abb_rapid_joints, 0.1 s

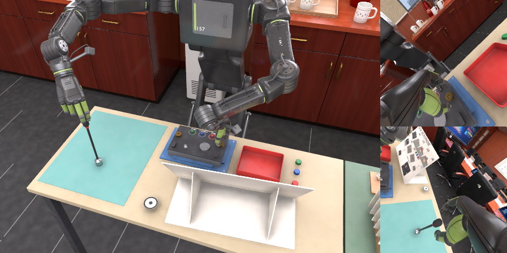R joints 102 47 -106 63 123 -56 -38, 621 -300 1063, 0 1 -100, 71 71 0, 44, tips 15 18 124, 24 76 125, 6 76 125, -10 40 66, -22 39 60. L joints 74 21 -93 70 103 -105 -138, 430 137 882, 0 0 -100, 98 -17 0, 30, tips 15 -24 124, 24 -70 125, 6 -70 125, -10 -40 66, -22 -39 59. Torso joints 472. Base. Camera 1281 319 1789, -68 -24 -69, -32 95 -2
T_ROB_R: MoveAbsJ [101.9,47.2,-106.3,63.3,122.5,-55.9,-37.6], vmax, fine, tool0;
T_ROB_R: g_MoveTo 43.6;
T_ROB_R: Set_thumb [15.1,17.5,124.4];
T_ROB_R: Set_index [23.6,76.1,125.4];
T_ROB_R: Set_middle [5.9,76.2,125.1];
T_ROB_R: Set_ring [-10.2,40.0,66.0];
T_ROB_R: Set_little [-21.7,39.1,59.7];
T_ROB_L: MoveAbsJ [74.3,21.0,-92.7,70.4,102.9,-105.4,-138.4], vmax, fine, tool0;
T_ROB_L: g_MoveTo 30.5;
T_ROB_L: Set_thumb [14.8,-24.2,124.3];
T_ROB_L: Set_index [24.0,-69.7,125.0];
T_ROB_L: Set_middle [5.9,-69.7,125.4];
T_ROB_L: Set_ring [-9.5,-40.1,66.1];
T_ROB_L: Set_little [-21.6,-39.1,59.4];
Set_torso [471.6];
Set_base [0.0,0.0,0.0];

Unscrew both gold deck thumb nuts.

T_ROB_R: MoveAbsJ [105.8,48.5,-109.1,69.8,119.0,-53.6,-28.0], vmax, fine, tool0;
T_ROB_R: g_MoveTo 33.6;
T_ROB_R: Set_thumb [15.1,22.4,124.4];
T_ROB_R: Set_index [23.6,71.2,125.4];
T_ROB_R: Set_middle [5.9,71.3,125.1];
T_ROB_R: Set_ring [-10.3,40.7,65.4];
T_ROB_R: Set_little [-21.5,39.3,59.3];
T_ROB_L: MoveAbsJ [74.4,21.0,-92.7,70.5,102.9,-105.4,-138.4], vmax, fine, tool0;
T_ROB_L: Set_thumb [15.5,-24.5,124.0];
T_ROB_L: Set_index [24.0,-68.9,125.0];
T_ROB_L: Set_middle [5.9,-69.6,124.6];
T_ROB_L: Set_ring [-9.5,-40.1,66.2];
T_ROB_L: Set_little [-21.6,-38.9,59.4];
Set_base [0.1,-0.2,0.0];
